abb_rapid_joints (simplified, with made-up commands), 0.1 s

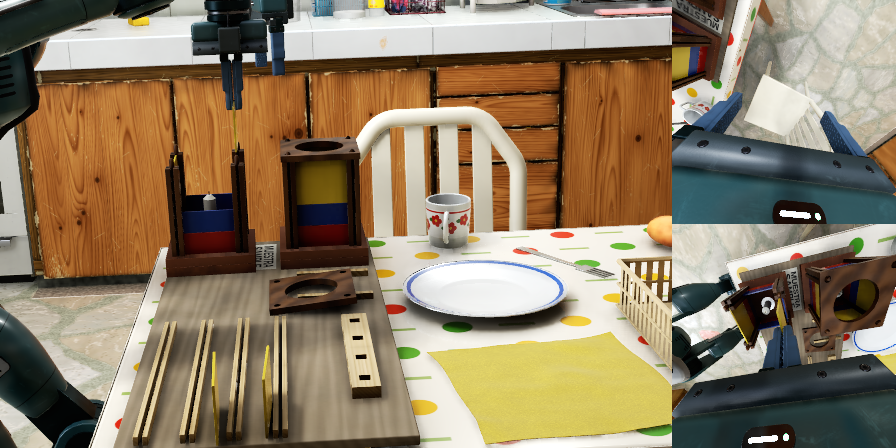R joints 108 -8 -95 68 -72 93 -16, 433 109 260, 0 -5 -100, 100 2 0, 1. L joints 111 60 -99 87 -80 99 -138, 487 371 278, 1 0 -100, -26 97 0, 110. Torso joints 347. Base. Camera 515 -1469 532, 4 96 -29, 100 -5 -3
T_ROB_R: MoveAbsJ [107.5,-8.1,-94.8,68.4,-72.2,92.8,-15.6], v10, fine, tool0;
T_ROB_R: g_MoveTo 1.5;
T_ROB_L: MoveAbsJ [111.4,59.7,-99.4,86.6,-80.1,99.3,-138.0], v10, fine, tool0;
T_ROB_L: g_MoveTo 110.0;
Set_torso [347.2];
Set_base [0.0,0.0,0.0];

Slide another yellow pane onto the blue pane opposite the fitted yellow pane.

T_ROB_R: MoveAbsJ [107.2,-7.8,-95.0,69.0,-72.4,92.4,-15.4], v30, fine, tool0;
T_ROB_R: g_MoveTo 0.0;
Set_base [0.1,0.0,0.0];
